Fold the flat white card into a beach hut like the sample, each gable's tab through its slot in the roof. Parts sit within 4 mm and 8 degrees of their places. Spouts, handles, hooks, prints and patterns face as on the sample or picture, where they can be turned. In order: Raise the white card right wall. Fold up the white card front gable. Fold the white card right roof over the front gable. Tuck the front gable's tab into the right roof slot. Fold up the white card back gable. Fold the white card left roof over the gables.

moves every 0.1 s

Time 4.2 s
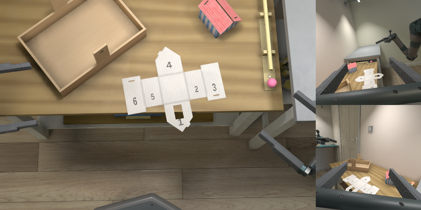C576 R575751308427508568568509572128e603814217 L431743317598507518517504402128e359795242

R500499499 L500499499
R500497499 L500497499
R500493499e500494500 L500493499e500494500
R500486499e500486500 L500486499e500486500
R500478499e500478500 L500478499e500478500
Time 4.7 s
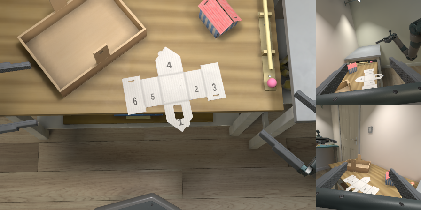C576 R575749308427508568568510572128e604812217 L431741317598507518517504402128e359794242

R500470499e502473502 L500471499e500473501
R500465499e505469503 L500466499e499469503
R500466499e504469503 L500466499e500470503
R499469499e502471501 L500468499e500471502
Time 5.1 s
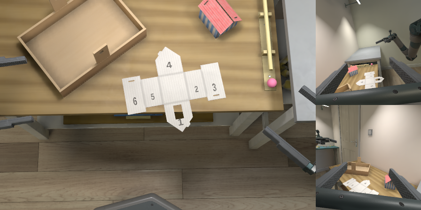C576 R575739308427508568568510572128e605803218 L431732317598507518517504402128e359784243

R499471499e500472500 L499471499e500472501
R499471499e500472500 L499471499e500472500
R500471499e500472501 L499471499e500472500
R500473499e499473500 L500473499e501473499
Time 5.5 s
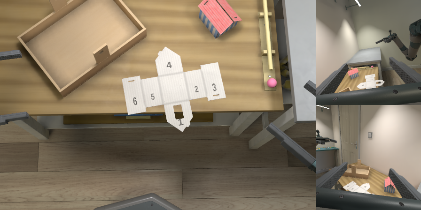C576 R575730308427508568568510572128e605794218 L431722317598507518517504402128e359775243

R500472499e499473501 L500472499e500472500
R500472499e499473500 L500472499e501473500
R500471499e500472500 L500471498e500472500
R500471499e500472500 L500471498e500472500
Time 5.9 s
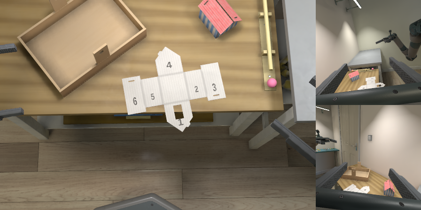C576 R575723308427508568568510572128e605785218 L431715317598507518517504402128e359766243

R500471498e500472500 L500472498e500472500
R500473498e498473500 L500473499e501473500
R500477499e495476498 L500478499e502475498
R500484499e494482498 L500484499e502482498
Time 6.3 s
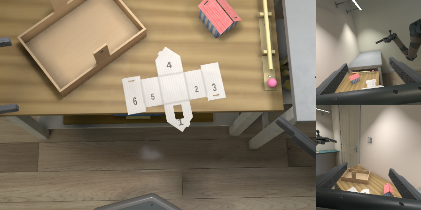C576 R575714308427508568568510572128e604776218 L431706317598507518517504402128e359758243

hold
hold
hold
hold
R494508505499497498485 L506507505500499502485
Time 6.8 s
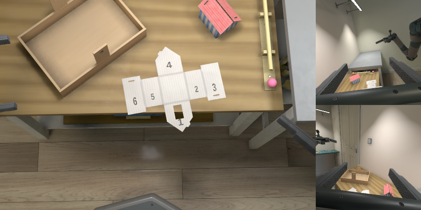C576 R575711308427508568568510572128e603774217 L431703317598507518517504402128e359755242

R487518511498494497500 L513516511499498503500
R477530518497491495500 L521528518499498506500
R469538521496489493500 L526535522498497507500
R460542520496487492500 L529540523499497508500
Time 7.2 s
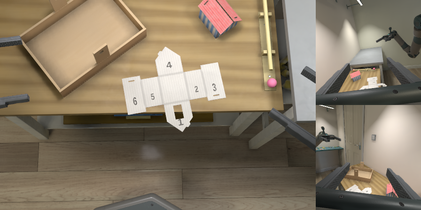C576 R569719313422513561563509578113e603775220 L436710322597512519519503402113e362756244

R454544518496485491500 L531542522499496509500
R453546519496484490500 L532544520499497510500
R455548521496484489500 L532546519500497511500
R458551523496483489500 L533547517500497511500
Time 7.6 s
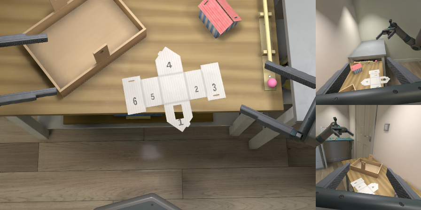C576 R555734320415524546549507587113e602775227 L446725329595522522522504403113e367759246

R461553523497483489500 L533548516501497511500
R463554523497482488500 L533549513502498511500e520512506
R466555523498482488500 L532549511502499511500e521512506
R469555524498483488500 L532549509503499512500
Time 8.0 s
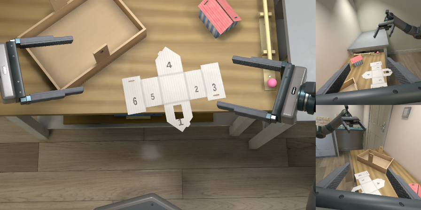C576 R542751328411536528531505595113e602775239 L457741334591533525523509403113e373762248

R473555524499483488500e494496542 L531548507504499512500
R476555523499484488500e492496542 L531548505504500512500
R479554522500484488500e490495542 L530547503505501512500
R482553521501485489500e490494540 L529547501505501512500
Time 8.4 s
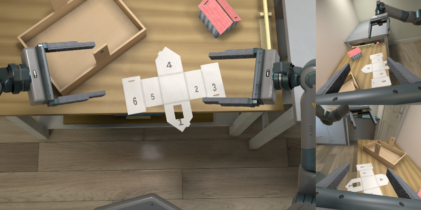C576 R534769336412547510513503599113e600773252 L468756336586544526522516404113e379766249

R485553520501485489500e489494538 L528546500506502513500
R488552519501486490500e488495535 L528545498507502512500
R491551517501487491500e486495533 L527543497507503512500
R493549516502488492500e486496529 L527542495508503512500
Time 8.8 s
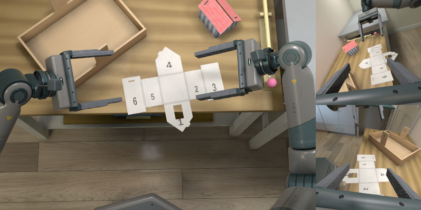C576 R530787342417556497497502600113e596772263 L477772336580553528517525405113e385769249

R495548513502489492500e486497525 L526540494508504512500
R497546510502491493500 L525539492508504511500
R498543507502493494500 L524536491508505510500
R500537504502495495500 L520531491508505509500
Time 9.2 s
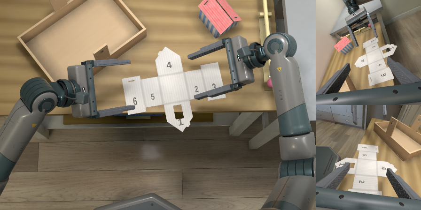C576 R529802346422562488486501599113e592771270 L485785334574560529509535407113e390772248

R500530502501496496500 L516525492507504507500
R501519501 L510516494504503505500
hold
hold
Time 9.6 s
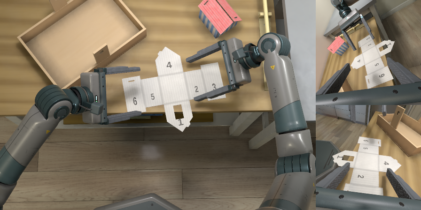C576 R529810347424564486482500598113e591771272 L490791333571563530503541409113e392774248

hold
L500499499
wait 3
R499498498 L499498498
R499497498
hold
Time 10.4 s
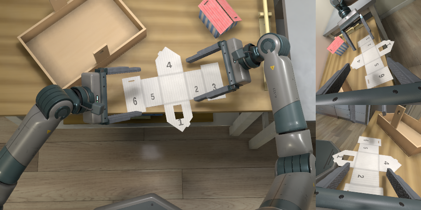C576 R529810347425564486482500598113e591771272 L490791332571564530502541409113e392773248

hold
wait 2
R500501499
R501503499
R501505498
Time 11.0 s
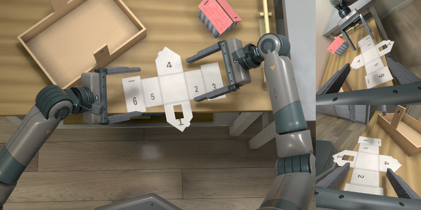C576 R529810347425564486482500598113e591771272 L490791332571564530502540409113e392773248

R502505498
R502505498
R502505499
R502505499
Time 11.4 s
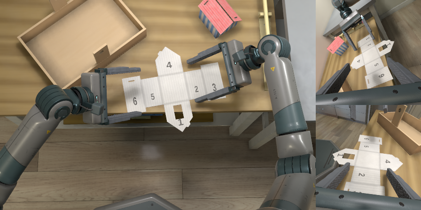C576 R530813347425564486482500598113e591771272 L490791332571564530502540409113e392773248

R501505499
R501505498
R501505498
R501505499
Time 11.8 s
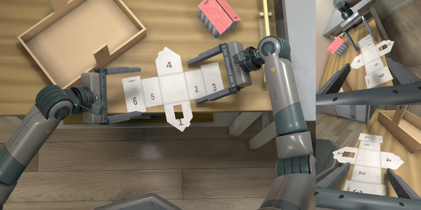C576 R530814347425564486482500598113e591771271 L490791332571564530502540409113e392773248

R501504499
R500504499
R500503499e495502501
R499503499
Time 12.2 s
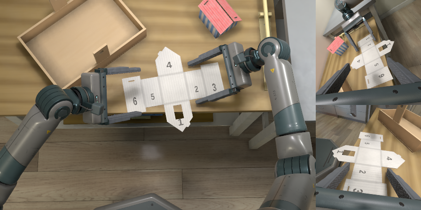C576 R531816346425564486482500598113e591771271 L490791332571564530502540409113e392773248

R499503499
R499503499
R500503499
R500499499
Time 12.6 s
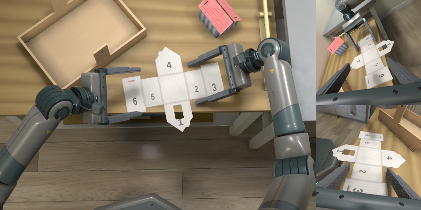C576 R531817346425564486482500598113e590772271 L490791332571564530502541409113e392773248

hold
hold
hold
hold
hold
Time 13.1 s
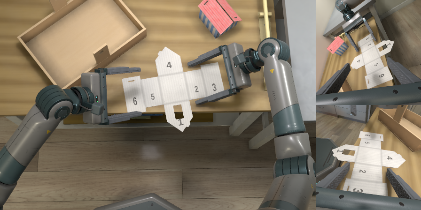C576 R531817346425564486482500598113e590772271 L490791332571564530502540409113e392773248

R499499499500500500472
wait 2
R500499499
hold
R500499499500500500494
hold
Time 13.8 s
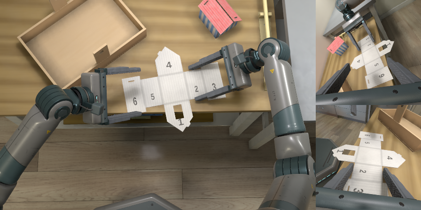C576 R531817346425564486482500598090e590772271 L490791332571564530502540409113e392773248

hold
R498494500500501500500 L501502499
R497488500500502500500 L503505499
R495481500500504500500 L507510499
R494477500500505500500 L509514499
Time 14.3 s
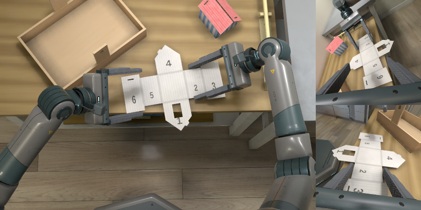C576 R530814347424564488485500599090e591772270 L491794332571564530502540409113e393774247

R491475500500507500500 L511518499
R490475500500509500500 L511522499
R489478500500509500500 L513526499
R489481500500509501500 L515527499
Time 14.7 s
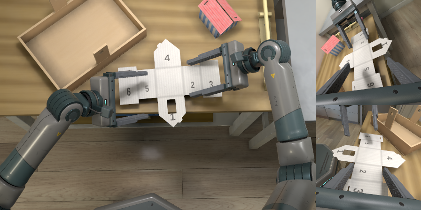C576 R527807347424565495494500600090e592773267 L495801332571564530502540409113e396776246

R492486500e496505493 L517525499
L519520500
L524513500
L528508500
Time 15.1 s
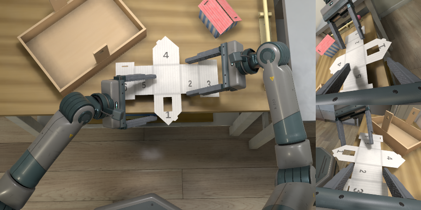C576 R525804347423564498498500600090e591774265 L502808333571563530502540409113e402778246

L526504499
R499500499 L520502499499500500500
R499504499 L510501499493500500500
R499508499 L504502498486500499500
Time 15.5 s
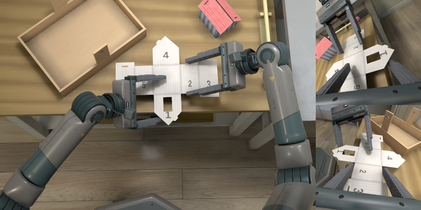C576 R525805347423564498498500600090e591774265 L508809332571565527502537407113e407778247

R499513499 L499503499480500499500e511490521
R500516499 L498504500477500499500
R500519498 L498504502477500500500
R500520498 L497503503479500500500
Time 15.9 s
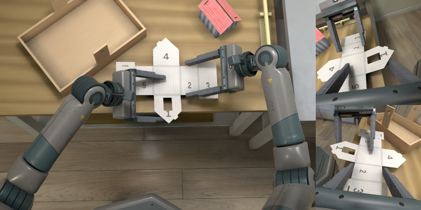C576 R525810347423564499499500600090e590775264 L508811333572569511502513401113e411775255

R499520498 L497502505483500500500
R499517498 L497500507488499500500
R499513499 L498499507
R500509499501500499500 L499498506
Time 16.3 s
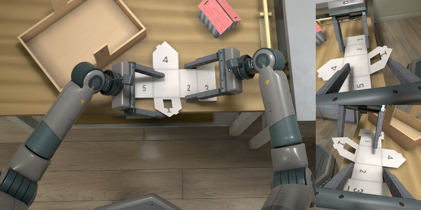C576 R525816347423564498498501600090e589776264 L507811335572569502503500400113e414770261

L499498503499500500500
R500502499
hold
hold
L499499498500500500460
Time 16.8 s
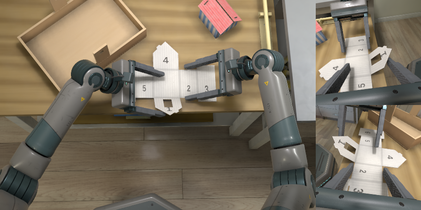C576 R525817347423564499498500600090e589776264 L507811336572570501502499400113e414770262

L499499497500500500460
L499499497500500500460
L500500497501500500460
L500500498501500500460
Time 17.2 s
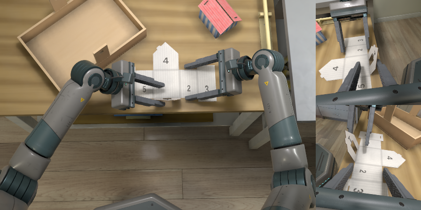C576 R525817347423564499499500600090e589776264 L507811335572570501502499400034e414770262

L500500499500500500466
L500499499500500500500
hold
hold
hold
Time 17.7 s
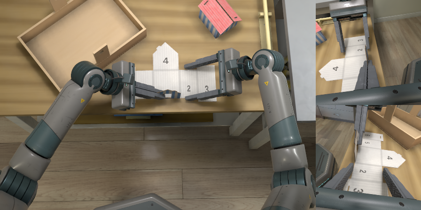C576 R525817347423564499498500600090e589776264 L507811335572570501502500400001e414770262

R499498499500500500523 L500500499
R501497500 L500501499
R510494504500500499500e501497506
R522492508500500498500 L499501499
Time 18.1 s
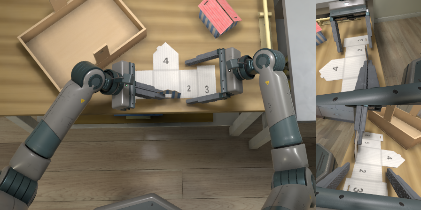C576 R527816348424565499498500600113e589776264 L507811335572569502502500400001e414770262

R535491513500500497500
R542492516500499497500
R545495517501499497500 L499500499
R544499517501499497500e513483518 L499498499
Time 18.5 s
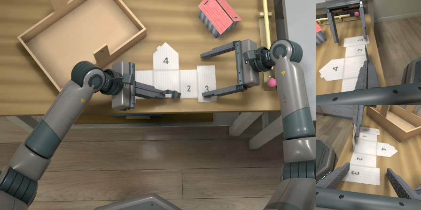C576 R540815353426567498498500600113e594771268 L507811335572570501502500400001e414770262

R541503515501500496500e510485516 L499490499
R536504513e507487516 L499481499
R526503510500500497500e504490513 L499473499
R515502507 L500471499
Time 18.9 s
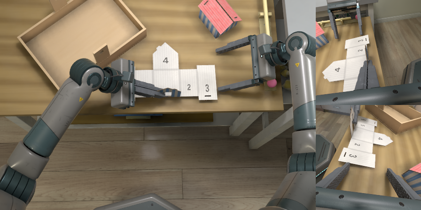C576 R551816357428569498497500600113e597767273 L507806335572570502502500400001e413769262

R502500503 L500477499
R492499501 L500484499
R486497499 L500491499
R484497498 L500496499
